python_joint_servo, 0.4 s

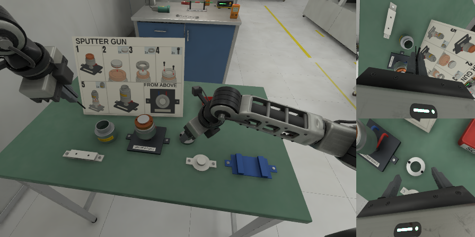R joints 43 45 -60 116 -134 77 32, 444 -137 63, 37 20 -91, 48 -88 0, 80. L joints 86 48 -79 106 -107 85 140, 510 191 220, 37 -3 -93, 92 -12 37, 3. Torso joints 476. Base. Head -12 47. Camera 118 -17 499, 67 -14 -73, -21 -98 0
right.servo_j([0.749, 0.777, -1.041, 2.024, -2.345, 1.342, 0.566])
right.gripper.move(0.080)
left.servo_j([1.509, 0.831, -1.380, 1.847, -1.871, 1.488, 2.444])
left.gripper.move(0.003)
torso.move(0.476)
base.move(0.000, 0.000, 0.000)
head.move(-0.208, 0.820)

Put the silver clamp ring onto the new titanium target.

right.servo_j([0.740, 0.766, -1.051, 2.002, -2.369, 1.323, 0.561])
right.gripper.move(0.074)
left.servo_j([1.509, 0.831, -1.380, 1.846, -1.871, 1.488, 2.443])
left.gripper.move(0.000)
